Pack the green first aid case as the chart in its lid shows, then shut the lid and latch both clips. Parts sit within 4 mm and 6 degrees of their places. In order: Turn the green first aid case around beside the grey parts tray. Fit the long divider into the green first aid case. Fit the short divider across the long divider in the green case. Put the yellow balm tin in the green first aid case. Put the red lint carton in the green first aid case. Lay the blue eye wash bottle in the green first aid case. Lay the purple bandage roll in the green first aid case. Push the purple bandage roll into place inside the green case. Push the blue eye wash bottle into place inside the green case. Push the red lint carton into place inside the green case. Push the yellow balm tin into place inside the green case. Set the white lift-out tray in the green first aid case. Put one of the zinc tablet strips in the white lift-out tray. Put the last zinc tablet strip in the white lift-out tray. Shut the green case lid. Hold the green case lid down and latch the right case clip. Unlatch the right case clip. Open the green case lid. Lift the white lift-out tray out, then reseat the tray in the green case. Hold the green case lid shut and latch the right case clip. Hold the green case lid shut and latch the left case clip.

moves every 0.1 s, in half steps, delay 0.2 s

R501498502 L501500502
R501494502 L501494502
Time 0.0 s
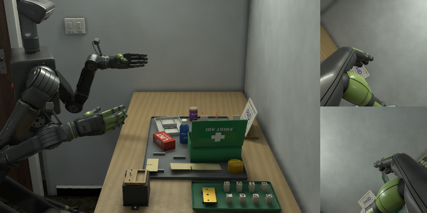C521 R451627565556488582580480443096t515488623i521606624m504606625r487607622l472604602e346674569 L468611686569492428428501431096t515512623i521394624m504394625r487393622l472396602e384679730

R499480503e500482500 L499482503e500482500
R499464503e500464500 L499464503e498464501
R501450504e501454497 L501450504e503454501
R502448503e500454493 L502448503e509452499
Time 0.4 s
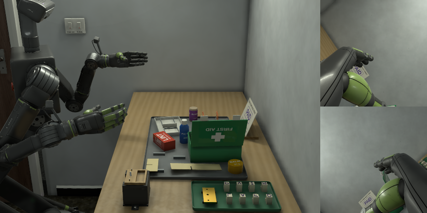C521 R451623565556488582580480443096t515488623i521606624m504606625r487607622l472604602e346670569 L468607685569492428428501431096t515512623i521394624m504394625r487393622l472396602e384675730

R501452502e499456496 L501454502e504456499
R500456500e500458500 L501458502e500458500
R499458503e501460502 L499460503e497460499
R499466503e500464507 L499468503e491464501
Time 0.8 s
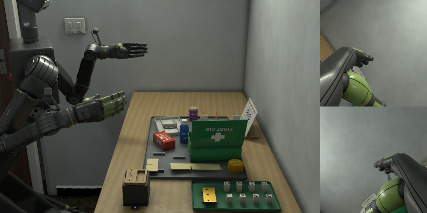C521 R451613565556489582580480443096t515488623i521606624m504606625r487607622l472604602e346660568 L468596685569492428428501431096t515512623i521394624m504394625r487393622l472396602e386666730

R499482503e500474512 L499482503e486476500
R501494502
hold
hold
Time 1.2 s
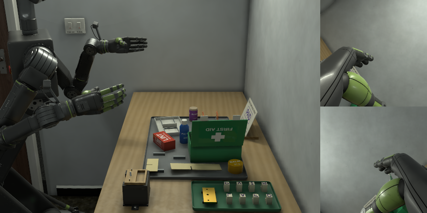C521 R452608566556489582580480443096t515488623i521606624m504606625r487607622l472604602e346655570 L468592686569492428428501431096t515512623i521394624m504394625r487393622l472396602e384660730

hold
hold
R499496503
R501492502504500499500
R504486499511498498500
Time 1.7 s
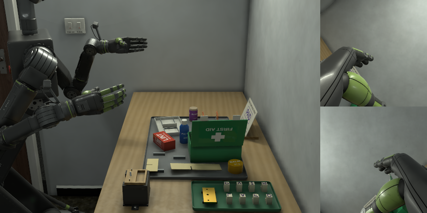C521 R452608565556488582580480443096t515488623i521606624m504606625r487607622l472604602e346655569 L468592686569492428428501431096t515512623i521394624m504394625r487393622l472396602e384660730

R506478498518498498500
R509472496525498498500
R510466493531496496500
R511460491537494495500
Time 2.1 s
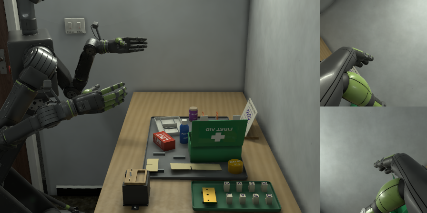C521 R453605565555480581580485442096t515488623i521606624m504606625r487607622l472604602e347655568 L468592686569492428428501431096t515512623i521394624m504394625r487393622l472396602e384660730

R514454488543492496500
R514452486550490496500
R515450483557486496500
R516450477564484496500
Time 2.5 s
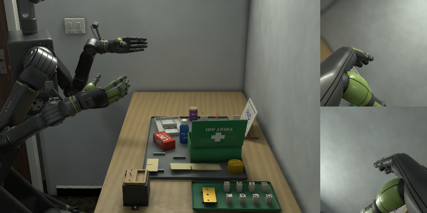C521 R455595562550455574583499444096t515488623i521606624m504606625r487607622l472604602e351655564 L468592686569492428428501431096t515512623i521394624m504394625r487393622l472396602e384660730

R518450473569482495500
R519454471574478496500
R522460468577476497500
R525468465582474497500
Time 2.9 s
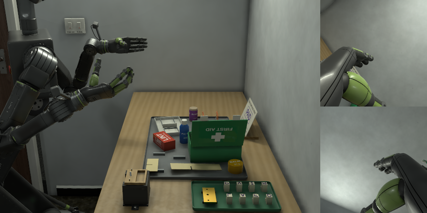C521 R459584555540423549589521460096t515488623i521606624m504606625r487607622l472604602e355653557 L468592686569492428428501431096t515512623i521394624m504394625r487393622l472396602e384660730

R527476465584470497500
R532484465589468497500e534490468
R536496467590468498500e535486465
R536506471592468497500e533482464
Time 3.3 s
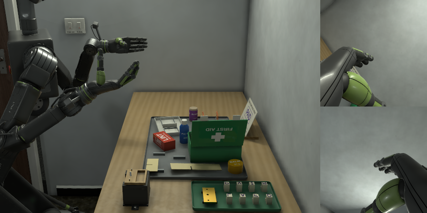C521 R464577545533406502594533498096t515488623i521606624m504606625r487607622l472604602e362651550 L468592685569492428428501431096t515512623i521394624m504394625r487393622l472396602e384660730

R539518476594468498500e535480465
R541526482594470498500e536478467
R543536489594472498500e536476467
R540544495593476499500e537476469
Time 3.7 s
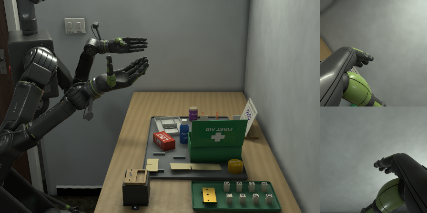C521 R473580537538423449590518539096t515488623i521606624m504606625r487607622l472604602e370647543 L468592686569492428428501431096t515512623i521394624m504394625r487393622l472396602e384660730

R535550503591480500500e535474470
R531554511589484501500e535472472
R527556516587488500500e536472474
R520556520584494500500e536472474
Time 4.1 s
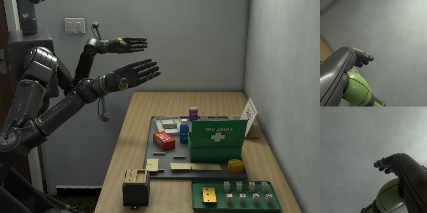C521 R482592535549470418582484555096t515488623i521606624m504606625r487607622l472604602e377642537 L468592686569492428428501431096t515512623i521394624m504394625r487393622l472396602e384660730

R514556522579500500500e535472477
R509554525573504502500e532470479
R502552525569508503500e531470482
R497548524562512503500e529472483
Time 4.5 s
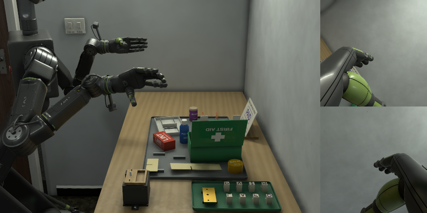C521 R487607539552522418581455539096t515488623i521606624m504606625r487607622l472604602e385636532 L468592686569492428428501431096t515512623i521394624m504394625r487393622l472396602e384660730

R493542522556516501500e528474484
R490538521550518500500e527474487
R488532518543518500500e522476490
R486528514536518500500e521478491
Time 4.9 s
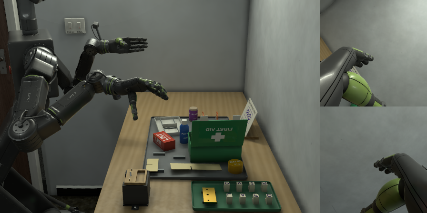C521 R486619544544558431584446508096t515488623i521606624m504606625r487607622l472604602e391630529 L468592686569492428428501431096t515512623i521394624m504394625r487393622l472396602e384660730

R484524513532518501500e519480492
R485520510527518501500e517482493
R487514509522516500500e516484495
R487512506516514499500e512486497
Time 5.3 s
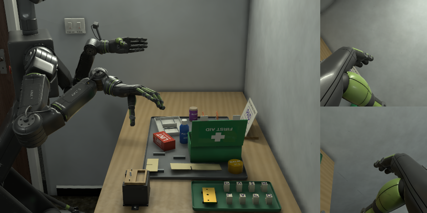C521 R483626547535575444583447482096t515488623i521606624m504606625r487607622l472604602e395626527 L468592686569492428428501431096t515512623i521394624m504394625r487393622l472396602e384660730

R489508505512512500500e509490496
R491504504509510499500e508492497
R493502504506506501500e506496498
Re502498499
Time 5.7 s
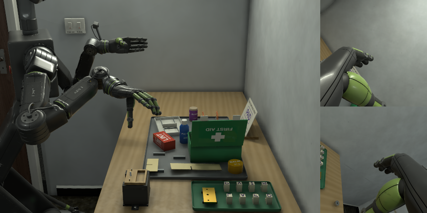C521 R481629548530581450580450468096t515488623i521606624m504606625r487607622l472604602e397624526 L468592686569492428428501431096t515512623i521394624m504394625r487393622l472396602e384660730

R498496501500500500500
hold
hold
hold
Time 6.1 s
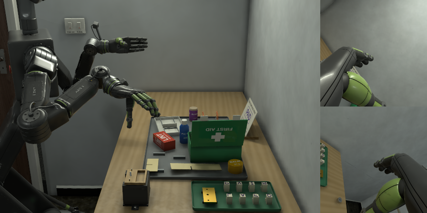C521 R480630549529582451580451466096t515488623i521606624m504606625r487607622l472604602e397623526 L468592686569492428428501431096t515512623i521394624m504394625r487393622l472396602e384660730

hold
hold
R495496503
hold
R497496502
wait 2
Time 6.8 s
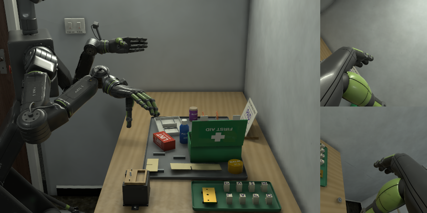C521 R480629549529582451580451466096t515488623i521606624m504606625r487607622l472604602e397623526 L468592686569492428428501431096t515512623i521394624m504394625r487393622l472396602e384660730

B500500501
B501497508
B502492521
B503486535
B503481547
B505476558
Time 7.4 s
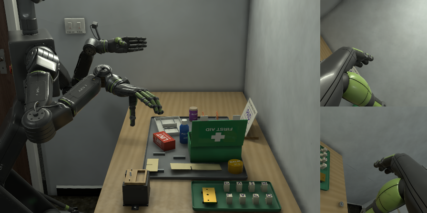C521 R487629554532582452582451470096t515488623i521606624m504606625r487607622l472604602e406624526 L467592690573491432432501427096t515512623i521394624m504394625r487393622l472396602e381660728

B506473566
B507472571
B507471574
B507471574
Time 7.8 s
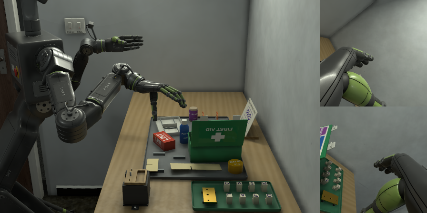C521 R509629569540582459586451486096t515488623i521606624m504606625r487607622l472604602e434624527 L464592699584492447447501415096t515512623i521394624m504394625r487393622l472396602e371660721

B506471572
B506474566
B505477558
B504481548
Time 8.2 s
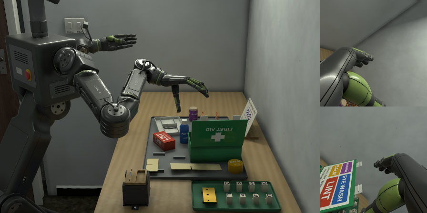C521 R529629593548582469587451505096t515488623i521606624m504606625r487607622l472604602e465623536 L458592710594492466466501406096t515512623i521394624m504394625r487393622l472396602e362660712

B503485536
B502491523
B501497509
hold
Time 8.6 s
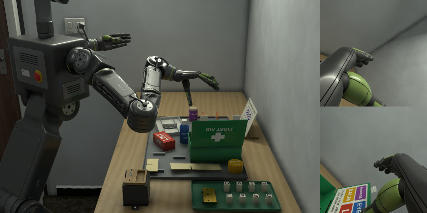C521 R538630607551582474586451515096t515488623i521606624m504606625r487607622l472604602e482623543 L453592715597492477477501403096t515512623i521394624m504394625r487393622l472396602e358660706

hold
hold
hold
hold
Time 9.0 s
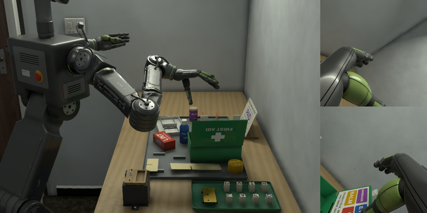C521 R537629608552582475586451515096t515488623i521606624m504606625r487607622l472604602e481623543 L452592716597492477477501403096t515512623i521394624m504394625r487393622l472396602e358660706

hold
hold
hold
R503502501499500503500t500511501i500489501m500488500r500488500l500491504
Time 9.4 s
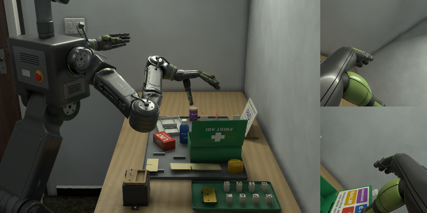C521 R538629608551582475586451515096t515488623i521606624m504606625r487607622l472604602e481623543 L453592716597492477477501403096t515512623i521394624m504394625r487393622l472396602e358660706

R511510498500500507500
R519520497502500513500t500513501i500487501m500488500r500489500l500493504
R527526497504500517500t500512500i500489500m500488500r500489500l501494503
R528530496503500519500t500513500i500488500m500488500r500488500l501483503
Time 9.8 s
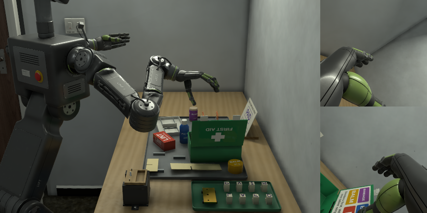C521 R540632607547585475588456515080t515499624i521594625m504595625r488595622l472596606e481624544 L453592716597492477477501403096t515512623i521394624m504394625r487393622l472396602e358660706

R531532496502500521500t500512500i500490500m500488500r500488500l501482502
R533532495502500521500t500511500i500489500m500488500r500488500l500488501
R533534495502500521500t500510500i500488500m500488500r500488500
R534534497502500521500t500509500i500495500m500495500r500495500l500495500e515484505 L497498499
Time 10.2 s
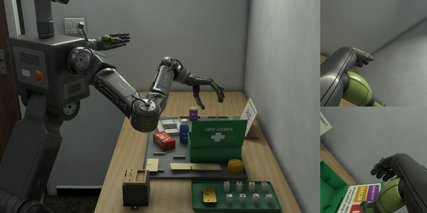C521 R547640606533591476594470514052t515513624i521581626m504580625r488581622l473578609e483624545 L453592716597492477477501403096t515512623i521394624m504394625r487393622l472396602e358660706

R534532497502500521500t500502500i500495500m500495500r500495500l500496500
R533532495504500521500t500503500
R533534495504500521500t500503499i500495499l500499500
R533534495502500521500t501516497i500490498m500495499
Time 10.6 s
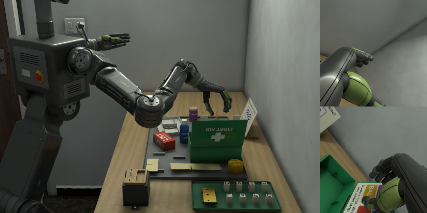C521 R554648606518596477598485514037t515520625i521572626m504572625r488573622l473575609e486621547 L453592716597492477477501403096t515512623i521394624m504394625r487393622l472396602e358660706

R534534497502500521500t500501500i500500499m500499500
R534534497502500521500i500503501m500501500
R533534495503500519500
R532532493503500519500
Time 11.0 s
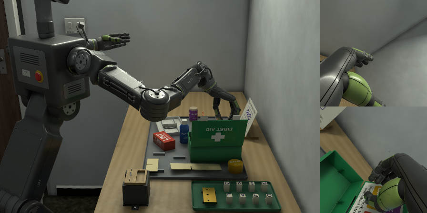C521 R562657605501598478599502514029t515526624i521569625m504570625r488572622l473574609e492615550 L453592716597492477477501403096t515512623i521394624m504394625r487393622l472396602e358660706

R533534492503500519500
R535532491502500521500
R533534492502500521500
R531534496503500519500
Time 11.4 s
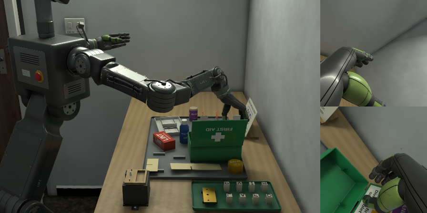C521 R569665604486597479597517514034t515523624i521572626m504572625r488572622l473574609e497612556 L453592716597492477477501403096t515512623i521394624m504394625r487393622l472396602e358660706

R528532496502500518500
R521522496502500513500
R512514500501500509500
R504504499
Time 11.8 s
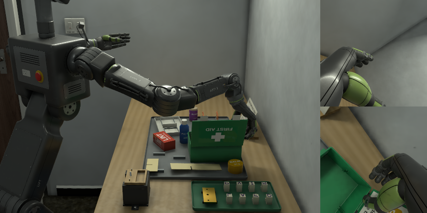C521 R575672603472594480594531515034t515523624i521572626m504572625r488572622l473574609e501620568 L453592716597492477477501403096t515512623i521394624m504394625r487393622l472396602e358660706

hold
hold
hold
R497506499
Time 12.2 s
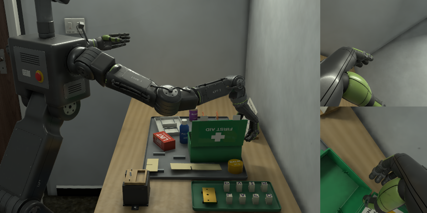C521 R576673603471594481593532515034t515523624i521572626m504572625r488572622l473574609e501620570 L453592716597492477477501403096t515512623i521394624m504394625r487393622l472396602e358660706

R500514500
R500524500
R500530500497500499500t500501500i500498500r500497500l500497500
R499536498t501509498i500493498m500497499
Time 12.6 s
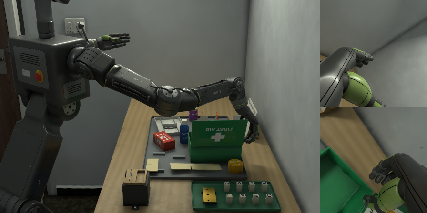C521 R576676603471594480594532515034t515523624i521572626m504572625r488572622l473574609e501622571 L453592716597492477477501403096t515512623i521394624m504394625r487393622l472396602e358660706

R500534500t500503500i500497500m500497500
R497532499t501512497i500493498m500496499
R497530499t499499501i500499501m500497501r500498500l500497500
R497524499t500509498i500495499m500497499r500498500
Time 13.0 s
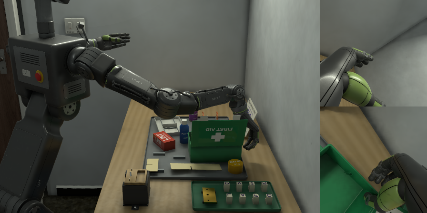C521 R576684603471593479593532515025t516528624i521567625m504569625r488569622l473571609e501625573 L453592716597492477477501403096t515512623i521394624m504394625r487393622l472396602e358660706

R497516499t499496502i500502501m500499501l500498500
R497506499
hold
hold
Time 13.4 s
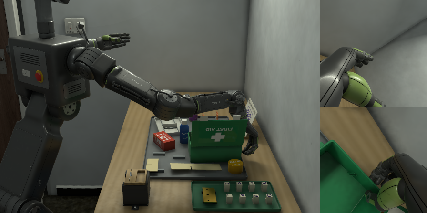C521 R576689603471593479593532515021t515530624i521565625m504567625r488567622l473569609e500627574 L453592716597492477477501403096t515512623i521394624m504394625r487393622l472396602e358660706

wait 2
Rt500506500i500495500m500494500r500495500l500495500
hold
Rt500506500i500494500m500494500r500495500l500495500
Rt500506500i500494500m500494500r500495500l500494500
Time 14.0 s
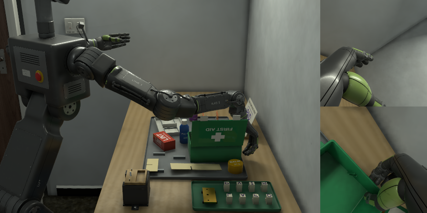C521 R577689603471593479593532515016t515532625i521563626m504563626r488564622l472565609e500627574 L453592716597492477477501403096t515512623i521394624m504394625r487393622l472396602e358660706

Rt500505500i500494500m500494500r500495500l500495500
Rt500505500i500494500m500494500r500494500l500494500
Rt500501499i500494499m500494499r500494500l500494500
R497498499t500502499m500497499r500493500l500493500
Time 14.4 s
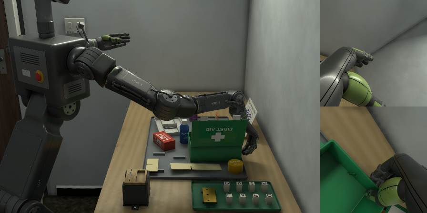C521 R577689603471593479593532515004t515537625i521556626m504556626r488558622l472559609e500627574 L453592716597492477477501403096t515512623i521394624m504394625r487393622l472396602e358660706

Rt502518493i499491496m500496497r500493500l500494500
Rt504534483i499484492m500493495
Rt507544473i498478488m501490494
Rt506541475i498476488
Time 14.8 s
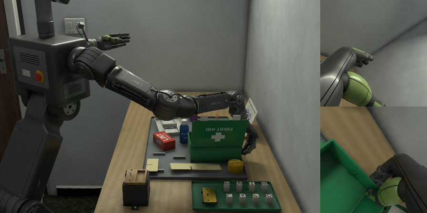C521 R577689603471593479594532515000t515540624i521555625m504552624r488550622l472552610e500627574 L453592716597492477477501403096t515512623i521394624m504394625r487393622l472396602e358660706

Rt505539476
Rm500489494
hold
R496496501
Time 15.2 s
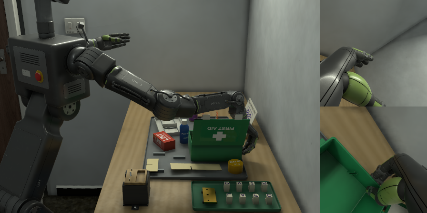C521 R577689603472594479594532515000t516541623i521555625m505553624r488549622l472551609e500627574 L453592716597492477477501403096t515512623i521394624m504394625r487393622l472396602e358660706

R497490499
R497484499
R497474499
R496464501499500503500
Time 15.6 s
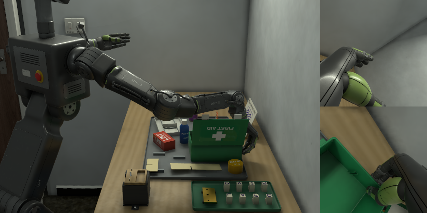C521 R577688603472594479594532515000t516542623i521555625m503553624r488549622l472551609e500626574 L453592716597492477477501403096t515512623i521394624m504394625r487393622l472396602e358660706

R496460501
R496462501t504538477i498475487
R496470501
R496476501501500504500
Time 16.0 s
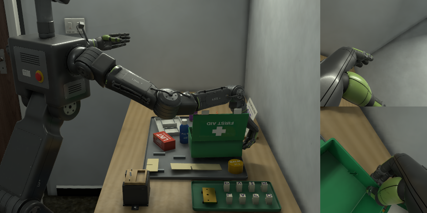C521 R577681603471594479594532515000t516541623i521555626m503553624r488549622l472551609e501624572 L453592716597492477477501403096t515512623i521394624m504394625r487393622l472396602e358660706

R496484501
hold
hold
R496496498498502504500m502487493
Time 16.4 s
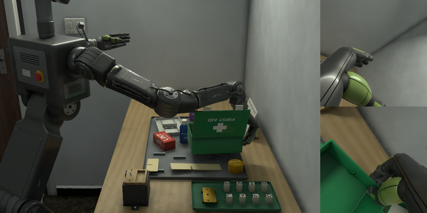C521 R577679604471593480593533515000t516541623i522555625m503553624r488549622l472551609e501623572 L453592716597492477477501403096t515512623i521394624m504394625r487393622l472396602e358660706

hold
R496494505499496503500
R497496514501490504500
R498496526501480504500
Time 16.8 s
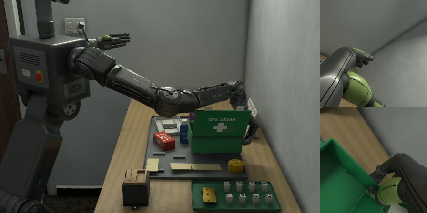C521 R577679604470593479593533515000t517541623i522555625m509554625r488549622l472551609e501623573 L453592716597492477477501403096t515512623i521394624m504394625r487393622l472396602e358660706

R497498535501470504500
R497496543501464504500
R496496548501460504500
R494494549501458504500
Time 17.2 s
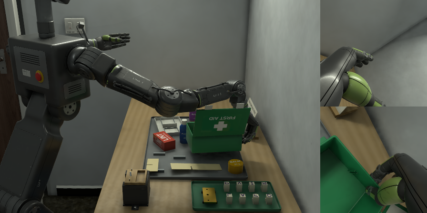C521 R577679611473593473588535533000t518541623i522555625m509554625r488549622l472551609e502624578 L453592716597492477477501403096t515512623i521394624m504394625r487393622l472396602e358660706

R491496549499456503500
R490496547501456502500
R487496549501458502500t503537478m496485492
R483494547501458502500
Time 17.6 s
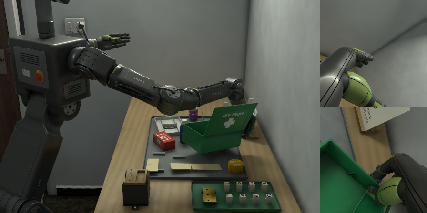C521 R576679622483592466572535560000t516541623i522554625m509554625r488549622l472551609e503625583 L453592716597492477477501403096t515512623i521394624m504394625r487393622l472396602e358660706

R480496547501458502500
R478496546500458500500
R474496544498458501500
R472496540498458501500
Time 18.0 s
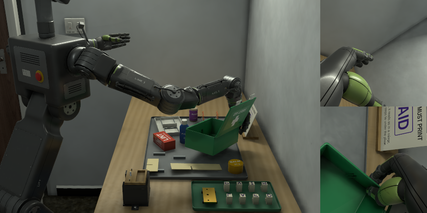C521 R573679632494593463550535579000t515541623i522554625m507554625r488549622l472551609e504626587 L453592716597492477477501403096t515512623i521394624m504394625r487393622l472396602e358660706

R470494539498458501500
R468494538499458503500
R465496535501458502500t506537478i497477488m498484491
R466498532500460500500
